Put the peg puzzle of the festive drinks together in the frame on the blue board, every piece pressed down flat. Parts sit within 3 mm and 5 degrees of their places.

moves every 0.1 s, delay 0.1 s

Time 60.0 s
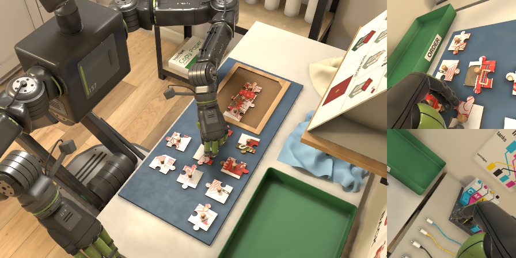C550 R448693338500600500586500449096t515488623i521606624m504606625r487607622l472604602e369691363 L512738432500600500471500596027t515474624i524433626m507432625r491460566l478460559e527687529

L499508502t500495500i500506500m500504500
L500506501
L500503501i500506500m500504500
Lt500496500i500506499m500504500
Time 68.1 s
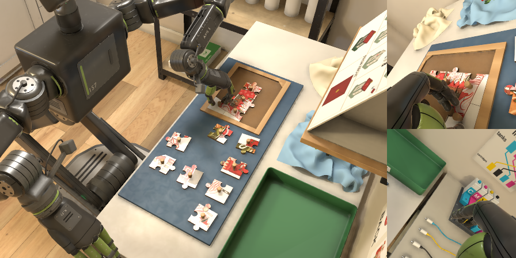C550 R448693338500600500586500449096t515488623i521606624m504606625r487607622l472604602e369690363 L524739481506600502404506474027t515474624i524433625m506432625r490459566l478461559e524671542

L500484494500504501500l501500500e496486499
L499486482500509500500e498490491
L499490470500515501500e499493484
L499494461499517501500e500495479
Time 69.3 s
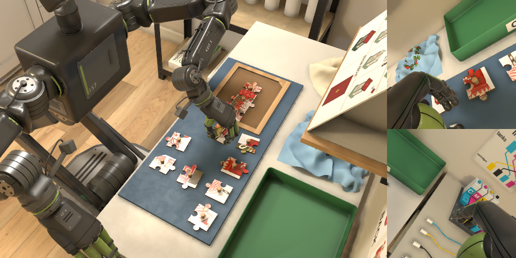C550 R448693338500600500586500448096t515488623i521606624m504606625r487607622l472604602e369690363 L521732432502600500408502540027t515474624i524433625m506432625r490459566l479461560e522670514

L499500454499518500500
L499503454499518500500
L498505454499518501500e491511470
L498507458500518501500e491512473
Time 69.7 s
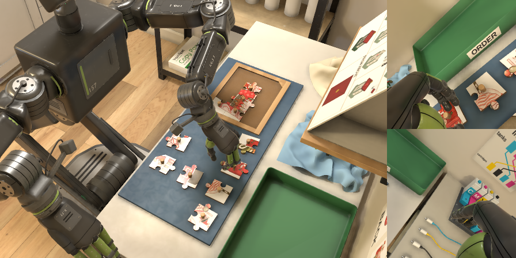C550 R448693338500600500586500449096t515488623i521606624m504606625r487607622l472604602e369690363 L521734411501600500422500563027t515474624i524432625m506432625r490459566l479461559e519674502

L499506465500516500500e492513478
L500505478499512500500e495510486
L500504490499507500500
L500502497499503500500
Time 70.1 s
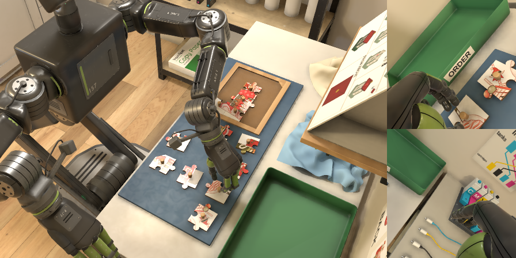C550 R448693338500600500586500448096t515488623i521606624m504606625r487607622l472604602e369690363 L520736400500600501435500576027t515474624i524432625m506432625r490459566l479461560e516678495

hold
hold
hold
L499503502
L499507502
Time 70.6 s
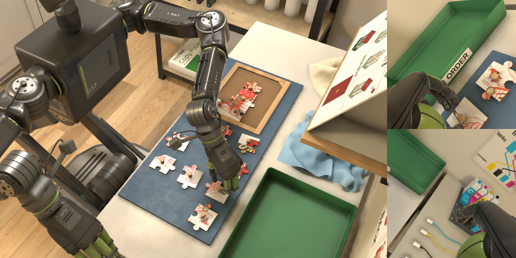C550 R448693338500600500586500449096t515488623i521606624m504606625r487607622l472604602e369690363 L520737399500600500436500577027t515474624i524432625m506432625r490459566l479461559e516679495

L499509502
L500508502t500496500i500504500m500505500
L500506502
L500503501i500504500m500505500
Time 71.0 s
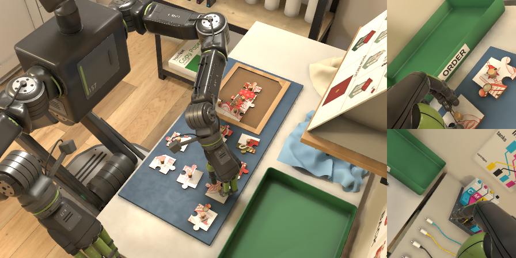C550 R448693338500600500586500448096t515488623i521606624m504606625r487607622l472604602e369690363 L520741400500600500436500577023t515472624i524434625m506435625r490459566l479461560e517681495

Lt500496500i500504500m500505500
Li500504500m500505500
Lt500497500i500504500m500505500
Lt500497500i500504500m500504500
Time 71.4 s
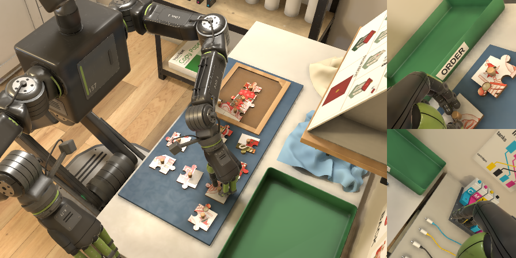C550 R448693338500600500586500449096t515488623i521606624m504606625r487607622l472604602e369690363 L520742399500600500436500577013t515468624i524439625m506441625r490459566l479461560e517681494

Lt500496500i500504500
Li500504500
L500496501t500496500
L500493501t500499499i499500499m500502499r500500499l500500499
